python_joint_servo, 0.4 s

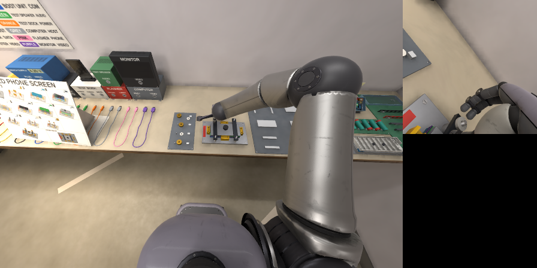R joints 125 9 26 102 58 31 -66, 560 -47 57, 5 -2 -100, 100 0 5, 26, tips 13 19 105, 20 58 105, 5 58 105, -8 34 55. Torso joints 764. Base. Head 2 58. Camera 120 2 598, 53 2 -85, 4 -100 0
arm.servo_j([2.178, 0.149, 0.455, 1.773, 1.020, 0.536, -1.158])
arm.gripper.move(0.026)
arm.move_thumb(0.013, 0.019, 0.105)
arm.move_index(0.020, 0.058, 0.105)
arm.move_middle(0.005, 0.058, 0.105)
arm.move_ring(-0.008, 0.034, 0.055)
torso.move(0.764)
base.move(0.000, 0.000, 0.000)
head.move(0.043, 1.010)

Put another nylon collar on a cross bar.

arm.servo_j([2.240, 0.141, 0.447, 1.790, 1.098, 0.515, -1.210])
arm.move_thumb(0.013, 0.020, 0.105)
